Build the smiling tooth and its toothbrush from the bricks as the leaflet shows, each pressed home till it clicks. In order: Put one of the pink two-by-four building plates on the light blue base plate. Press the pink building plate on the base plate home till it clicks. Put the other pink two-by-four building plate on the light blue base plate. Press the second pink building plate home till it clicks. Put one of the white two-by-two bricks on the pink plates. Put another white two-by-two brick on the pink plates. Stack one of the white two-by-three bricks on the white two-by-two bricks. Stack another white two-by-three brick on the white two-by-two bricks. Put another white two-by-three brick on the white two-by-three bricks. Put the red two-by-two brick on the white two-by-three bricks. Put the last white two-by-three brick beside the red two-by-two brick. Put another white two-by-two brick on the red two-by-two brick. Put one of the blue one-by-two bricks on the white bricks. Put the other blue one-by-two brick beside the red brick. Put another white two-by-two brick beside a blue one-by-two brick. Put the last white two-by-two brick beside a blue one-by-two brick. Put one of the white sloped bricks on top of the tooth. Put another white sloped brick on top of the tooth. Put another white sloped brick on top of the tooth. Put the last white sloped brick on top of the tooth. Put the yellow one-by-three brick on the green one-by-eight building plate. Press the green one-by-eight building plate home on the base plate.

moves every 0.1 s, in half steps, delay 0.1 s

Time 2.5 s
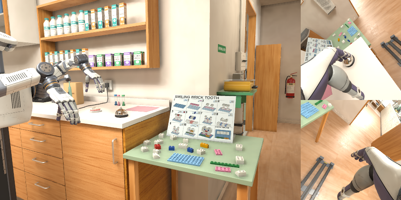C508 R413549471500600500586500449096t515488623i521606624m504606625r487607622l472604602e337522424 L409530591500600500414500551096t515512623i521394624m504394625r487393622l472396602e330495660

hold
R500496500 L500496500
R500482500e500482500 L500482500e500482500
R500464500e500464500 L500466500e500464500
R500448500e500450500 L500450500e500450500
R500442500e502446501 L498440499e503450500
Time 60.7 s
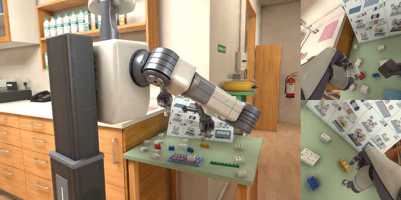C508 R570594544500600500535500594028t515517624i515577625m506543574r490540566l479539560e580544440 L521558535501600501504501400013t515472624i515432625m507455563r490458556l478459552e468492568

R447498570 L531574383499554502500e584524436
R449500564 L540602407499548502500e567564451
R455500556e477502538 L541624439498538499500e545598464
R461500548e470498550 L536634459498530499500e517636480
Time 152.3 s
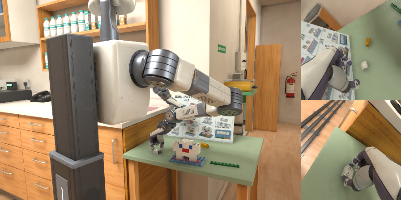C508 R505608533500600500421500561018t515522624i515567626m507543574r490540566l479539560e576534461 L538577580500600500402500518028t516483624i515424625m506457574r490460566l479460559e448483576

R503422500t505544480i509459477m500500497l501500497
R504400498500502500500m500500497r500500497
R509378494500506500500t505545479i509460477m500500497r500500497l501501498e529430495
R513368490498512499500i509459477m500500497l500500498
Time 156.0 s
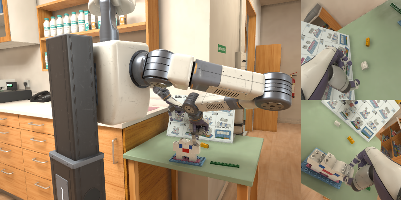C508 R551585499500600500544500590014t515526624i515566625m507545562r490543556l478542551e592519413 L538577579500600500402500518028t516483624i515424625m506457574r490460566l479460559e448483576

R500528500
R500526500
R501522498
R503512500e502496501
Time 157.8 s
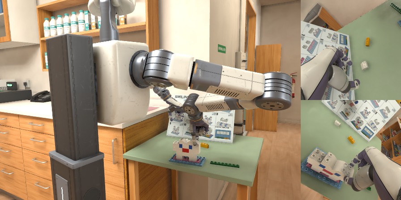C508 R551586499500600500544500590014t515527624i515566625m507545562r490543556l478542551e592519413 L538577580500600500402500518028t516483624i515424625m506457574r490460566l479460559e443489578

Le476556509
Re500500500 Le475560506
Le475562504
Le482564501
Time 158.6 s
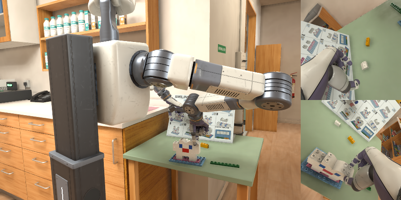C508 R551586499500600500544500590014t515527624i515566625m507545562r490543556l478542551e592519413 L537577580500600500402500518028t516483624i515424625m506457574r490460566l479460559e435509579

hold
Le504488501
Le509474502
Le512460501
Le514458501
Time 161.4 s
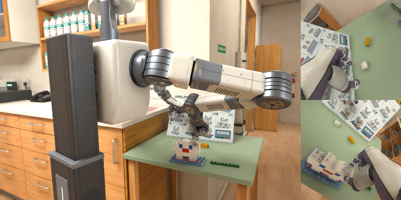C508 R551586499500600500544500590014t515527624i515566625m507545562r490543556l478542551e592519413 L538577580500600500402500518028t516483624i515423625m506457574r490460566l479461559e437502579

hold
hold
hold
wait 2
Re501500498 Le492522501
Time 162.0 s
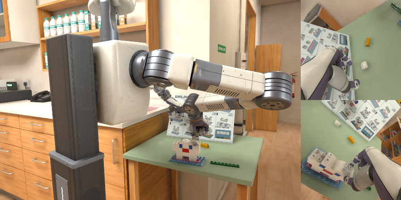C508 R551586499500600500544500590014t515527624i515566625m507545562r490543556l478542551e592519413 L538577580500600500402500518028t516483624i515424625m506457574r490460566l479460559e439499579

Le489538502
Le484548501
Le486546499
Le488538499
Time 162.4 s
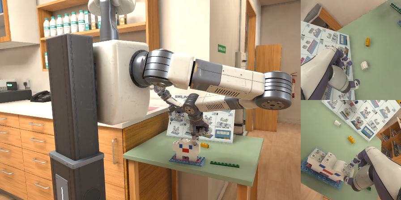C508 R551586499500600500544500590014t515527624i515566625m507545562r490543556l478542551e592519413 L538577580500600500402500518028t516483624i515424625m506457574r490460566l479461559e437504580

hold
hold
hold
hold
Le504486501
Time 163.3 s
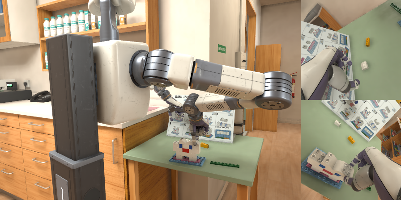C508 R551586499500600500544500590014t515527624i515566625m507545562r490543556l478542551e592519413 L538577580500600500402500518028t516483624i515424625m506457574r490460566l479460559e437504580

hold
hold
hold
hold
hold
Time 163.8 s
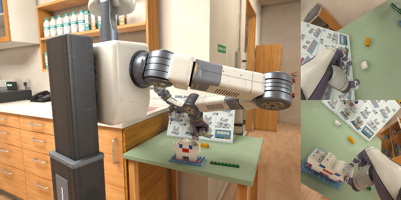C508 R551586499500600500544500590014t515527624i515566625m507545562r490543556l478542551e592519413 L538577580500600500402500518028t516483624i515424625m506457574r490460566l479461559e439499579

Le496510502
Re500500500 Le489528502
Le489542502
Le487544500
Le488546499
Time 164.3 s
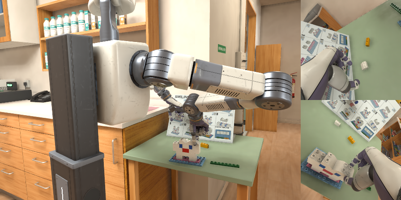C508 R551586499500600500544500590014t515527624i515566625m507545562r490543556l478542551e592519413 L538577580500600500402500518028t516483624i515424625m506457574r490460566l479460559e437503580

hold
hold
hold
hold
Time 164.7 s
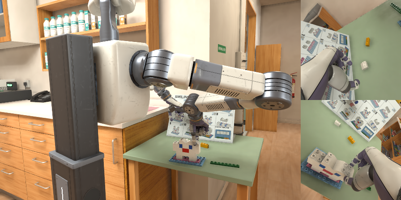C508 R551586499500600500544500590014t515527624i515566625m507545562r490543556l478542551e592519413 L538577580500600500402500518028t516483624i515424625m506457574r490460566l479460559e435509579

hold
Le504484501
Le509464502
Le514450501
Le517454500
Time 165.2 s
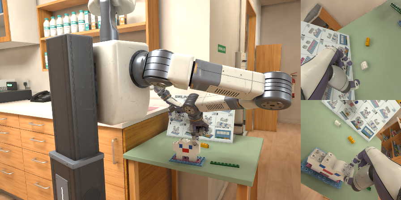C508 R551586499500600500544500590014t515527624i515566625m507545562r490543556l478542551e592519413 L538577580500600500402500518028t516483624i515423625m506457574r490460566l479460559e436506579

Re500500500 Le514458498
hold
hold
hold
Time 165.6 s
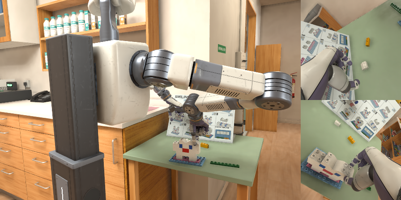C508 R551586499500600500544500590014t515527624i515566625m507545562r490543556l478542551e592519413 L538577580500600500402500518028t516483624i515423625m506457574r490460566l479460559e439498579

hold
Le496512502
Re501500498 Le489530502
Le482544501
Le487548500
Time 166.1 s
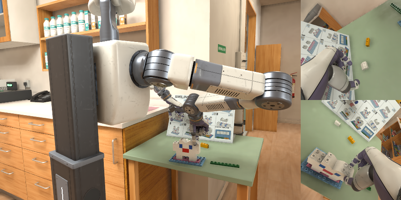C508 R551586499500600501544500590014t515527624i515566625m507545562r490543556l478542551e592519413 L538577580500600500402500518028t516483624i515424625m506457574r490460566l479461559e438501579

Le488546499
hold
hold
hold
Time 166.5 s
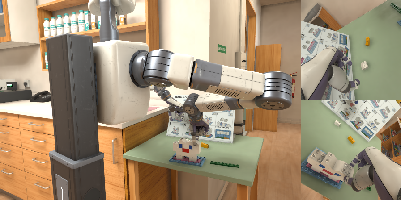C508 R551586499500600500544500590014t515527624i515566625m507545562r490543556l478542551e592519413 L538577580500600500402500518028t516483624i515423625m506457574r490460566l479460559e435509579

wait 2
Le504486501
Le509468502
Le512454501
Le516452502
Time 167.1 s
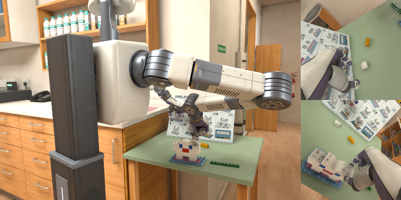C508 R551586499500600500544500590014t515527624i515566625m507545562r490543556l478542551e592519413 L538577580500600500402500518028t516483624i515424625m506457574r490460566l479460559e436506579

Le515458496
hold
hold
hold
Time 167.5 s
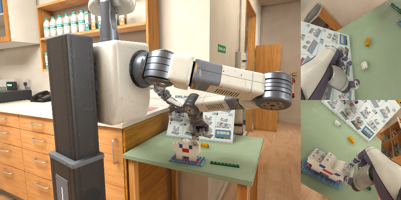C508 R551586499500600500544500590014t515527624i515566625m507545562r490543556l478542551e592519413 L538577580500600500402500518028t516483624i515423625m506457574r490460566l479460559e439499579

hold
R500500500t502525492i504474490 L502478501
Rt500502500i500497500 L506454502
R500498500t500498500i500502500 L518424503
R501494498t500497500i500504500 L532410501
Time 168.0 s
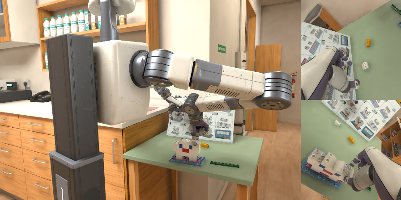C508 R551586499500600500544500590015t515525624i515566625m507545562r490543556l478542551e592519413 L538573580500600500402500518028t516483624i515424625m506457574r490460566l479460559e438497579

R500474500t500491500i500509500m500499502r500499502l500499501 L556396505
R501452506502504501500t501487500i501514500m500499507 L577396508
R501434536502520504500t501491500i501510500m500499508r500498506l501498505 L588408509
R502432574504540508500t500496500i500504500m499499507r500499504l500500504 L588422509
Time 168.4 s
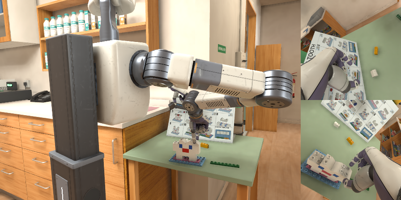C508 R551581499500600501544500590028t515517624i515575626m507544565r490542558l478541552e592517413 L547555581500600500402500518028t516483624i515424625m506457574r490460566l479460559e445490578

R500456616507562510500m499500505l500499503e493512645 L578446509
R501486638512578511500t500501500m500500504r500500502l500500502e475528669 L560464510
R499514650513586510500r500500502 L535484507
R499530650516586509500r500500502l501500502
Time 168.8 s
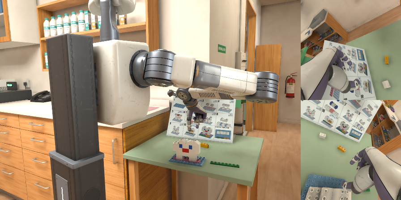C508 R551573518494600506573500568033t515513624i515580626m506544573r490541562l478540556e591519435 L562543582500600499402500518028t516483624i515423625m506457574r490460566l479461559e460487572

R497544646515584506500r500500502
R497554643518582503500r500500502l500500502e401556641
R497560633517576500500r500500502e391546628 L500500500
R499564624516572499500e380538615
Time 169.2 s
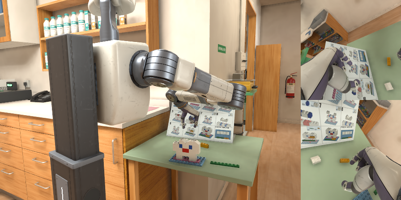C508 R551580547496598519598501519033t515514624i515580626m507544574r490540565l479540558e576530465 L564542583500600500402500518028t516483624i515424625m506457574r490460566l479461559e462488571

R498568606514562498500l501499501e378532598
R498572589512552497500e378524586
R499570572511540496500
R501568548508528496500
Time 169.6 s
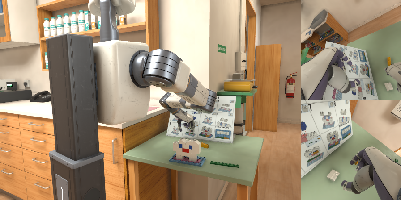C508 R551592568506596527597501477033t515514624i515580626m507544574r490540566l479539560e553536485 L564542583500600500402500518028t516483624i515424625m506457574r490460566l479461559e462488571

R501558526504514498500
R504536508
R504514501501500498500
hold
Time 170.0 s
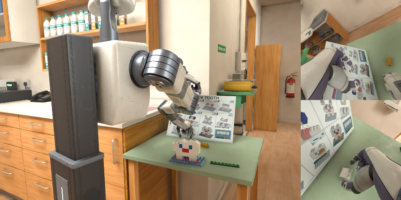C508 R550602575510595528594500465033t515514624i515580626m507544574r490540566l479539560e539538491 L564542583500600500402500518028t516483624i515424625m506457574r490460566l479460559e462488571

hold
R500500500500500500500
hold
R500504500t500505501i500495500
R500518500
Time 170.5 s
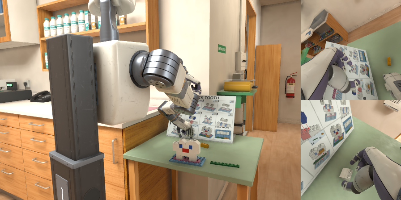C508 R551603575511595529594500465033t515514624i515579626m507544574r490540566l479539560e539538491 L564542583500600500402500518028t516483624i515423625m506457574r490460566l479460559e462488571

R499530502t500505500i500494500
R499530502t500505500i500494500
R499520502t500505500i500494500
Rt500504500i500494500
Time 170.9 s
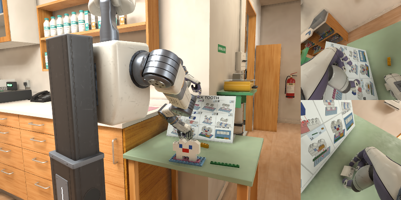C508 R551607575511595529594500465023t515520625i515572626m507544574r490540566l479539560e536539492 L564542583500600500402500518028t516483624i515423625m506457574r490460566l479460559e462488571

Rt500505500i500494500
Rt499505500i500494500
Rt500502499i501497499
Rt501519494i503480493m500500498r500500498l500501498
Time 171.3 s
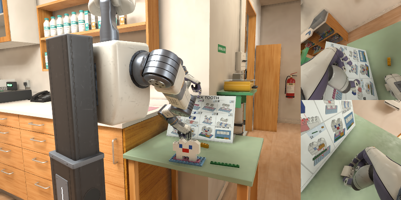C508 R551608575511595529594500465017t515524625i515567626m507544574r490540566l479539560e535540492 L564542583500600500402500518028t516483624i515423625m506457574r490460566l479460559e462488571

R501494498t504535486i506465484m500500497r500500497l500500497
R501472498t505544479i508459477l501500497
R499448492500496500500m500500497r500500497l501500497
R492432477500484500500i507459477m500500497r500500497e579484472
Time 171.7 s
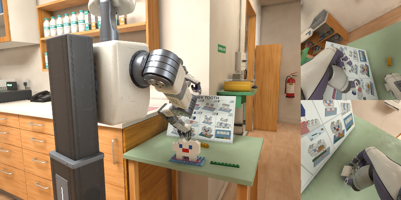C508 R551605575511595529594500465014t515526624i516566625m507544571r490540563l479539557e537539491 L564542583500600500402500518028t516483624i515423625m506457574r490460566l479460559e462488571

R489428459500472500500t506542480i508458477m500500497l500500498
R486428442500462500500m500500497r500500497l500500498
R480430427499454502500
R477432415499446502500m500500497r500501497l500501498
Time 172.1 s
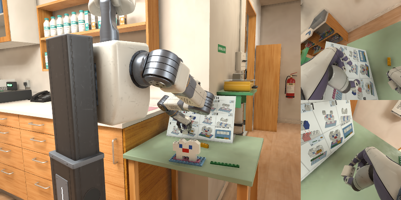C508 R548591567505595531599500483013t515527624i515567625m507544568r490540560l479539554e554537484 L564542583500600500402500518028t516483624i515423625m506457574r490460566l479460559e462488571

R469434399500434500500e608470404
R465434381500422500500m500500497r500501498l500501498e610458388
R462440368498414499500e604452373
R459448361497410500500e591454360
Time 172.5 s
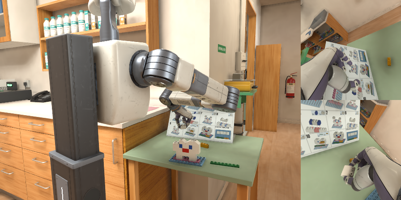C508 R542578547492595530596499527013t515527624i515567625m507544565r490541557l479540552e574532466 L564542583500600500402500518028t516483624i515423625m506457574r490460566l479460559e462487571

R458462360499408502500m500501498r499501499l500501499e577450348
R457478362499408502500e559452342
R460510377499416502500e539466352
R466542402499432502500
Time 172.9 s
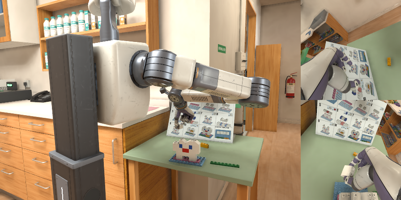C508 R534572520477595520564499576014t515527624i515567625m507545563r490542556l478541551e590523439 L564542583500600500402500518028t516483624i515424625m506457574r490460566l479461559e462488571

R479562439499456502500
R491560473
R498542493
R498522499500498500500
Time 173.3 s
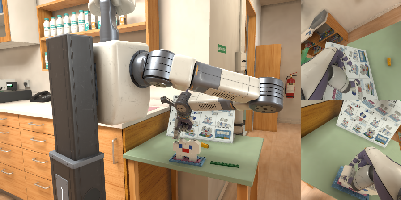C508 R530582509472595513543500590014t515527624i515567625m507545562r490542556l478541551e592523422 L564542583500600500402500518028t516483624i515423625m506457574r490460566l479460559e462488571

hold
hold
hold
R506502499500504500500
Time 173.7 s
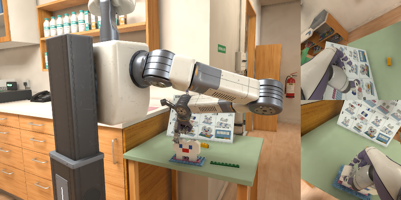C508 R530584509472595513542500591014t515527624i515567625m507545562r490542556l478541551e591525421 L564542583500600500402500518028t516483624i515424625m506457574r490460566l479461559e462488571

R510502497
R508504496500504500500
R504504498
R501506498
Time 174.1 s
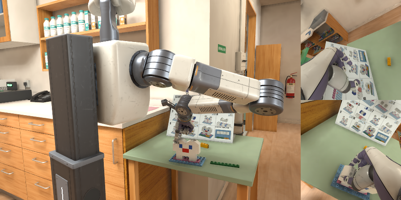C508 R531584508473595514544500590014t515527624i515567625m507545562r490542556l478541551e591525420 L564542583500600500402500518028t516483624i515424625m506457574r490460566l479460559e462488571

R500508500
R500512500
R499516502
R497520500
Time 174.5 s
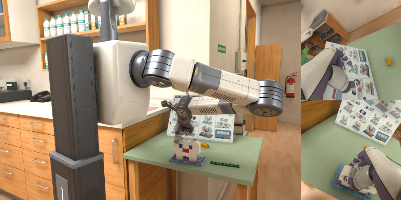C508 R531585508473595514544499590014t515527624i515566625m507545562r490542556l478541551e591526420 L564542583500600500402500518028t516483624i515424625m506457574r490460566l479461559e462488571

R497526500
R497522500
hold
R500510500
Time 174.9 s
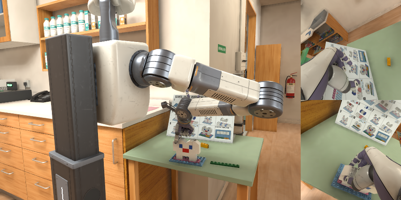C508 R531586508473595515544498590014t515527624i515567625m507545562r490542556l478541551e590527420 L564541582500600500402500518028t516483624i515424625m506457574r490460566l479461559e462488571

R500500500e502494504
R500498500e501494506
Re502494504
hold
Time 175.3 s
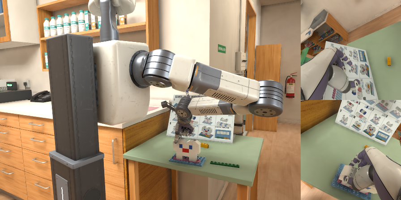C508 R531586508473595514544500590014t515527624i515567625m507545562r490542556l478541551e591526420 L564542583500600500402500518028t516483624i515424625m506457574r490460566l479460559e462488571

hold
hold
R502498501t503526491i505472490
Rt501505499i501495499
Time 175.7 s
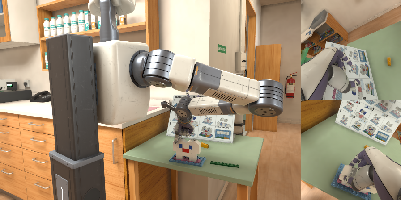C508 R531586508473595514544500590014t515527624i515567625m507545562r490542556l478541551e591526420 L564542583500600500402500518028t516483624i515424625m506457574r490460566l479461559e462488571

R500498500t500498500i499502500
R498496499t501496500i493504499
R498478499t501491500i498507500m500499502r500500501l500499501
R505458504500496500500t500478500i498521500m500499506r500500502l500499504
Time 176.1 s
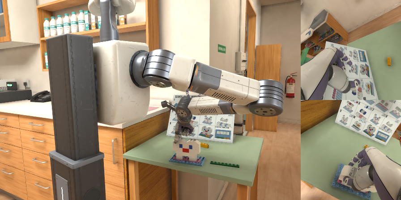C508 R531585508473595514544500590019t515524624i516570625m507545562r490542556l478541551e591525420 L564542583500600500402500518028t516483624i515424625m506457574r490460566l479460559e462488571

R523444522500482497500t500482501i499518500m500498507r500499506l500499503
R542442544496464495500t500488500i499511499m499499507r500499504l501499506
R560456563498450493500t500498500m499500506
R569472572498442493500i500499500r500500502l501499504e511408538
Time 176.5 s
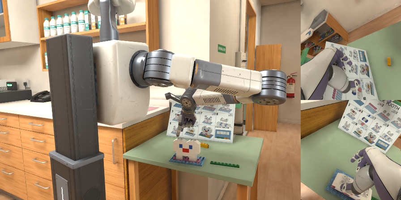C508 R536575513473596509531500595045t515506624i515588625m506543570r490541561l478540556e593517421 L564542583500600500402500518028t516483624i515424625m506457574r490460566l479460559e462488571

R570486573499442494500m500501503r500500502l500500502e506412552
R568494569500446493500r500500502e500432560
R563504563500448493500r500500502e495474556
R561510561502448491500r500500502l501500501e492520554
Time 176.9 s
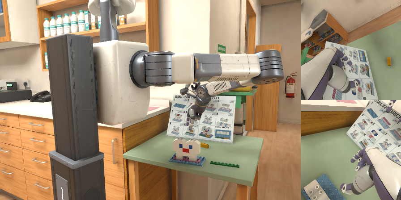C508 R549573526476597498494500600044t515506624i515587625m506544574r490541564l478539559e594502429 L564542583500600500402500518028t516483624i515424625m506457574r490460566l479461559e462488571

R563520565503446492500r500500502e486572555
R567530571503442492500e477598568
R568544569502440494500e464590583
R563558565503444492500
